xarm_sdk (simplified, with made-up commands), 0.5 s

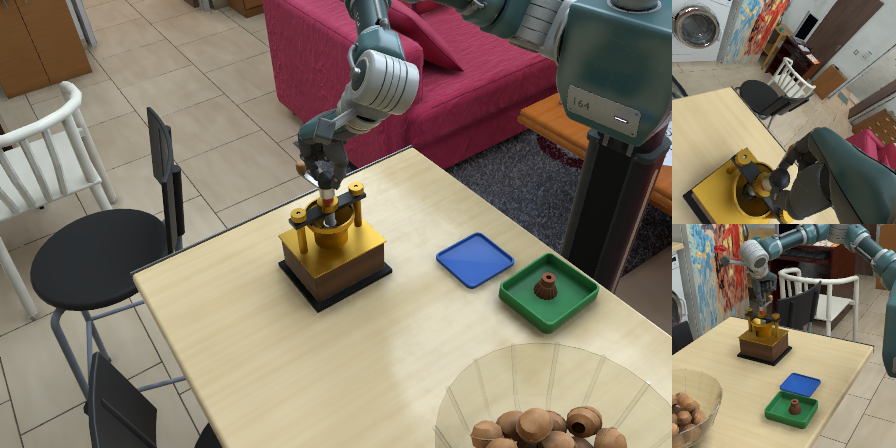R 567 -183 213, 0 -1 -100, 17 -99 1, 11, tips 14 29 124, 15 65 125, 7 45 63, -10 42 56, -22 42 51. Camera 1013 424 796, -45 -59 -67, -76 65 -7
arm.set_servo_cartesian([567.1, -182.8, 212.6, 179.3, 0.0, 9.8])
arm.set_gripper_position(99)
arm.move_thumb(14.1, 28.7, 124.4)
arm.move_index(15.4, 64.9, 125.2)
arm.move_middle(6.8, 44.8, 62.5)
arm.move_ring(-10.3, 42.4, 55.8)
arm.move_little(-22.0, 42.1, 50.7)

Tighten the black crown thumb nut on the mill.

arm.set_servo_cartesian([567.0, -184.3, 212.3, 180.2, 0.4, 40.6])
arm.set_gripper_position(177)
arm.move_thumb(14.9, 20.4, 124.5)
arm.move_index(15.4, 71.1, 125.0)
arm.move_middle(6.9, 43.8, 66.5)
arm.move_ring(-10.3, 42.4, 58.8)
arm.move_little(-22.0, 40.1, 53.7)
